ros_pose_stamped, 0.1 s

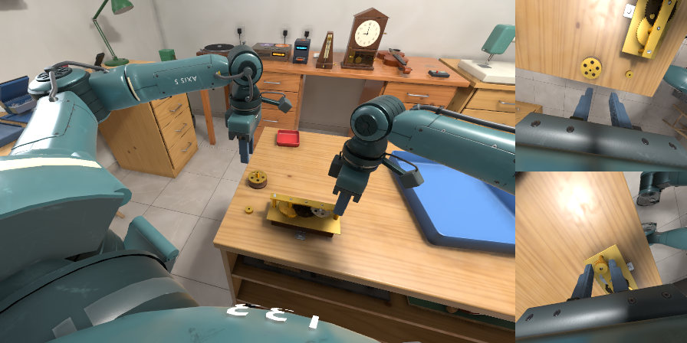R 448 88 87, 0 0 -100, -99 -13 0, 29. L 419 337 130, -1 1 -100, -91 -40 0, 31. Base. Head 38 42. Camera 95 51 453, 59 46 -67, 61 -79 0
right_pose: {position: {x: 0.4475, y: 0.0879, z: 0.0874}, orientation: {x: 0.750, y: -0.661, z: -0.002, w: 0.001}}
right_gripper: {position: 0.0285}
left_pose: {position: {x: 0.4185, y: 0.3366, z: 0.1297}, orientation: {x: -0.838, y: 0.546, z: 0.004, w: 0.001}}
left_gripper: {position: 0.0305}
base: {forward: 0.0000, left: 0.0000, turn_left: 0.000}
head: {pan: 0.661, tilt: 0.729}

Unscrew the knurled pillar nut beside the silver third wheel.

right_pose: {position: {x: 0.4476, y: 0.0878, z: 0.0868}, orientation: {x: 0.572, y: -0.820, z: 0.000, w: 0.001}}
left_pose: {position: {x: 0.4187, y: 0.3365, z: 0.1298}, orientation: {x: -0.838, y: 0.546, z: 0.004, w: 0.001}}
base: {forward: 0.0000, left: -0.0001, turn_left: 0.000}
head: {pan: 0.659, tilt: 0.729}
